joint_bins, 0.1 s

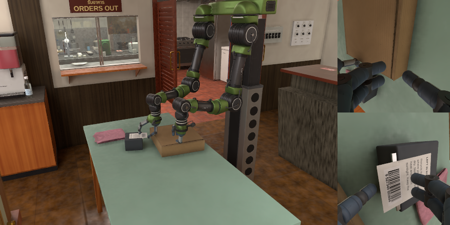R joints -23 15 76 3 -96 39, 584 -56 86, 54 -16 -83, 80 -22 56, 50, tips 0 -34 145, 12 33 146, -12 33 147. L joints 10 4 100 0 -104 -105, 471 199 151, -6 -64 -76, 7 76 -64, 24, tips 0 21 145, 12 -20 147, -12 -20 147. Torso joints 753. Base. Camera 1014 1479 805, -34 -88 -34, -93 37 -2

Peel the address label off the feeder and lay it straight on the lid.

128 128 127 126 131 128 101 128 128 128 128 128 128 128 128 128 128 128 128 128 128 128 50 128 128 128 128 128 128 128 128 128 128 128 128 128
